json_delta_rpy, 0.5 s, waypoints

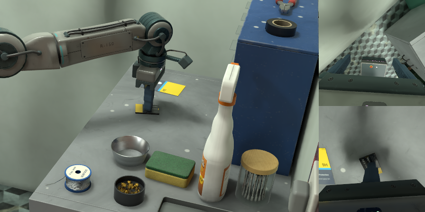R 624 -394 817, 0 0 -100, -71 -70 0, 0. L 703 79 984, 0 0 -100, 0 -100 0, 110. Camera -6 -1418 1484, 48 73 -48, 86 -50 8

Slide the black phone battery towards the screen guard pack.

{"right": {"position": {"x": -1.9, "y": 1.5, "z": 20.8}, "rotation": {"roll": -0.5, "pitch": -0.9, "yaw": 0.0}, "grip": 0.36}, "left": {"position": {"x": 1.6, "y": -1.4, "z": -1.7}}}
